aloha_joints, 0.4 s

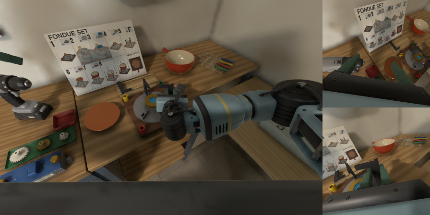R joints 100 20 -107 114 -2 -95 106, 552 -43 125, 97 -2 -23, -2 -100 0, 21. L joints 68 80 -17 110 -94 80 10, 495 452 308, 66 -17 -73, -27 -96 -2, 92. Torso joints 462. Base. Camera 155 -1 494, 63 0 -77, -1 -100 0
[1.180, 1.397, -0.303, 1.922, -1.642, 1.389, 0.166, 0.83, 1.737, 0.342, -1.861, 1.986, -0.035, -1.659, 1.850, 0.19, 0.462, 0.000, 0.000, 0.000]

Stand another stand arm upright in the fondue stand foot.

[1.179, 1.397, -0.303, 1.922, -1.642, 1.388, 0.166, 0.83, 1.721, 0.343, -1.858, 1.968, -0.028, -1.649, 1.850, 0.12, 0.462, 0.000, 0.000, 0.000]
